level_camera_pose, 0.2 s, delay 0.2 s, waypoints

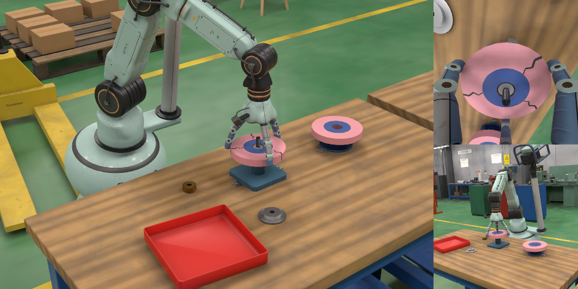R 94 845 1526, 0 100 0, -30 0 95, 142, tips 0 -83 146, 72 42 146, -73 42 146. Base. Camera 1786, -1 48 88, 100 2 0
R523711631500600500470500595142t500500500i500500500m500500500 B500500500

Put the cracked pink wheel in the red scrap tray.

R523711631500600500470500595130t500536506i451471504m551471504 B501500500
